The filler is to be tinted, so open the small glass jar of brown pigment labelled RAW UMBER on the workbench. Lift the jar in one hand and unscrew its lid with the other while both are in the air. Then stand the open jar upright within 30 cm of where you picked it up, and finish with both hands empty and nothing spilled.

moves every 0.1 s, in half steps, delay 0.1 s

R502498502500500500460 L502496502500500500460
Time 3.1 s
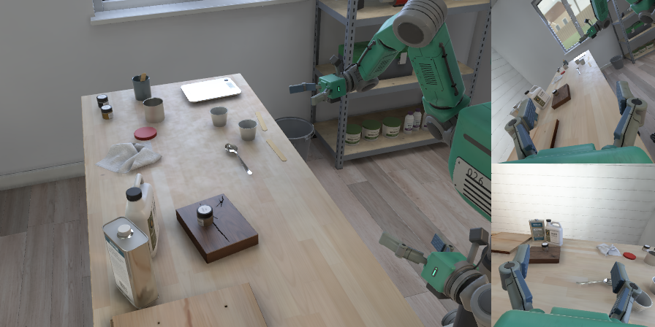C534 R536666585408507461462516591116e603601551 L574668432461507592587536534116e672637358

R497500495500500500460 L499496504493500507460
R488504486502498498460 L497496508482502519460
R484508477502496498500 L494498509477504526460
R482510476502496498465 L492498509477504528467
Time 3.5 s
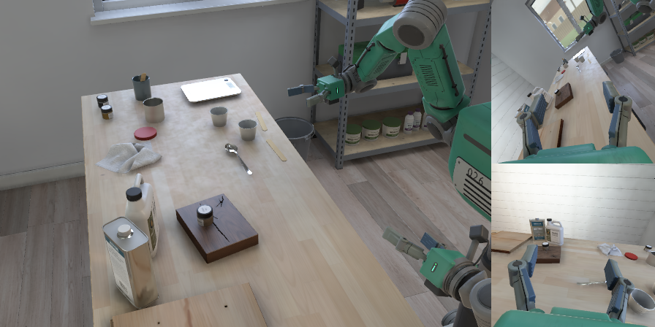C534 R534667582409508460461515591089e603602549 L573668433461511591583547530075e671636359

R482508476504496499500 L492498511475506528500
R484506477504496499500 L494496511475506528500
R484508477 L494496509475506528500
R482510476502498498500 L492498509475508528500
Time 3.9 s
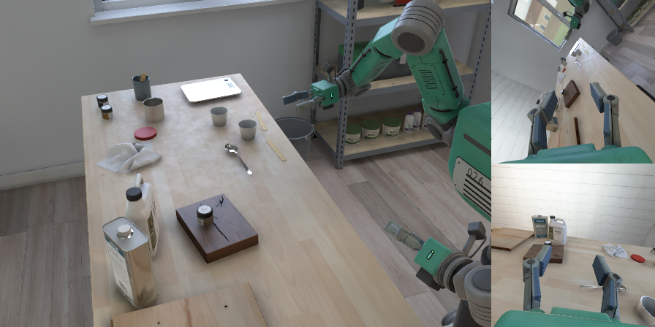C534 R529669577410510457459513590067e601604545 L571668435462519590571568516056e670634361

R482508476502496498500 L492498511475508528500
R482508476502496498500 L494498511475508526500
R484510477504496499500 L494496511475510526500
R484508477504496499500 L494498511477510526500
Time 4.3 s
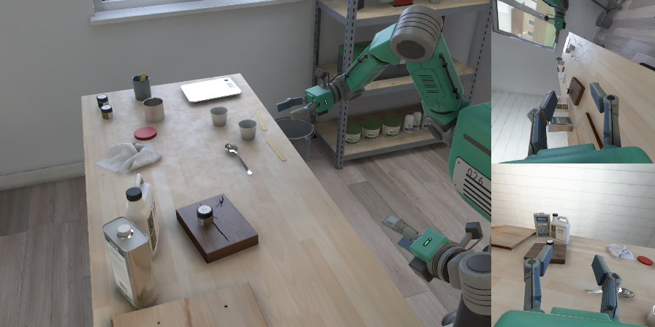C534 R525672571411512455457512589067e599606541 L569668436462529588556583497056e668631363

R482508476502498498500 L494498509477512526500
R482510476503498496500 L494498509475512526500
R484510477503496496500e499504496 L494498511475512526500
R483508479502496498500e502492513 L494498511477514526500
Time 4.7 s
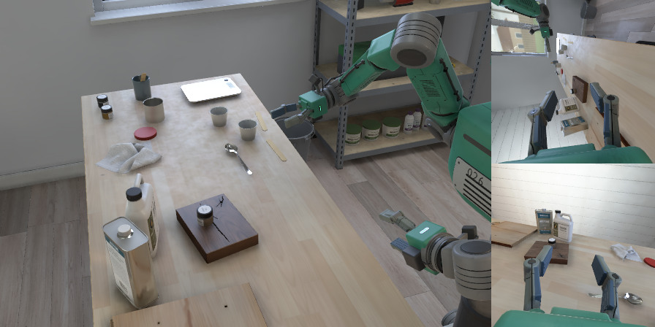C534 R520675565413515454455511589067e598609536 L567669438464537586537590477056e666629365

R483508479502496498500e500494510 L494498511477514526500
R482508476504496499500e495504495 L492498511475514526500
R482510476504496499500e492512486 L492498509475516524500
R484512477e493508495 L494498509475518524500
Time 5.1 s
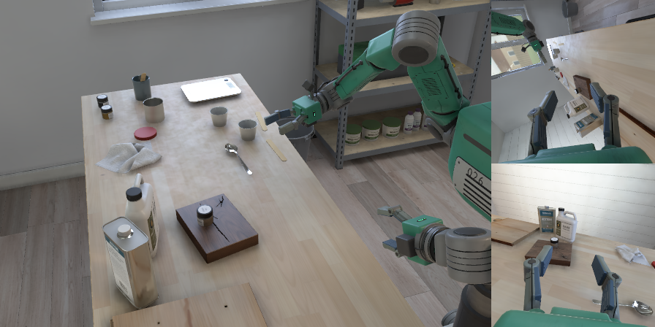C534 R516677560414517451452509587067e598608538 L565669440465545582515589457056e663626368

R484510477502498498500e498496510 L494500511477518524500
R483508479504496499500e498496512 L496498511477518524500
R484508477504496499500e492506499 L496498511477518524500
R482510476503496496500 L494498511478518522500
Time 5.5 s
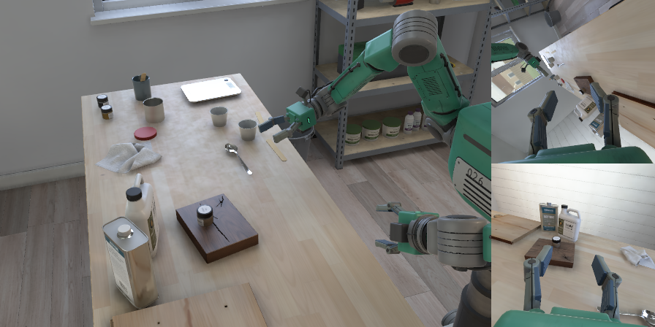C534 R512680554416520450450507586067e598608538 L564669442467553578492581442056e660624371

R482510476503496496500e489508496 L492500509478520522500
R482510476502496498500e492500513 L494500509478520522500
R483510479502498498500e492500513 L494498511478520522500
R483510479504498499500e490506500 L496498511478522521500
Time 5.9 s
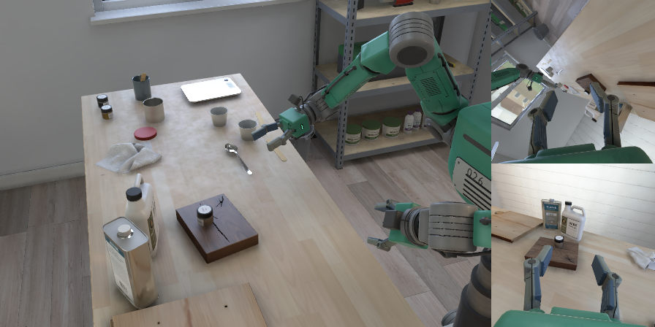C534 R507683549418522448448507585067e596609538 L562670444469560573469567432056e658623374

R484510477504496499500e488514490 L494500511478524521500
R482510476502496498500 L492500509478522521500
R484512477502496498500 L494502509478524521500
R483510479502496498500 L496498510478524521500
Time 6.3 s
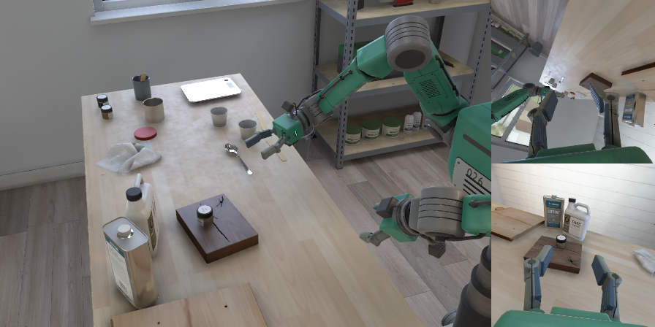C534 R503686544419525446446505584067e594611537 L560670446471567568447548430056e654621378

R483512479504498499500e486510500 L496500510478524519500
R484512477504498499500e487502516 L496500511481526517500
R483512479502496498500e485502516 L494500511481526517500
R481510478502496498500e483510503 L494500509480526519500
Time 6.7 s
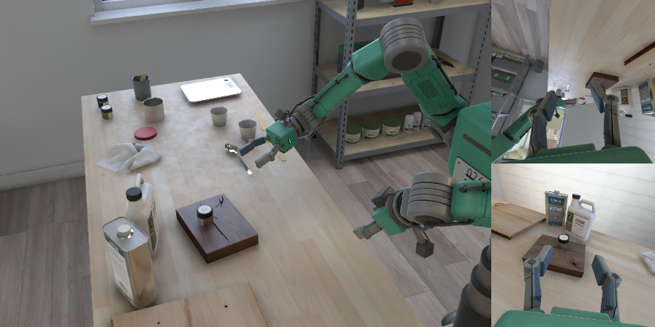C534 R499689538421527445444504583067e592612538 L558671448474574563429529436056e651620381

R483512479502496498500 L494500509480528519500
R484512477504498499500 L496500510479528517500
R484514477504498499500 L496500510479528515500
R483514479502496498500 L496500510481528515500
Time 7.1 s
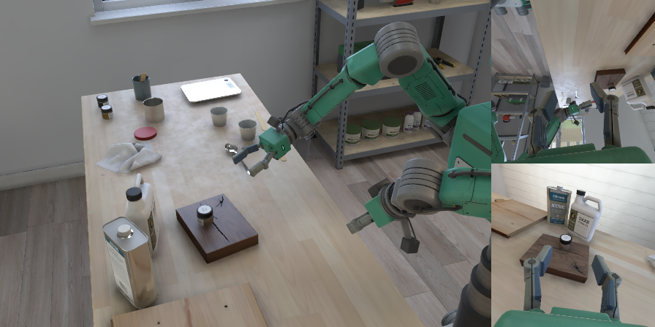C534 R494692533423530444442502581067e589615537 L557671450476580556414509450056e648620385

R483512479502496498500 L496502510481528515500
R483514479502496498500 L494500509481530513500
R483514479504496499500 L494500509481530513500
R483516479505498497500 L496502510481530513500
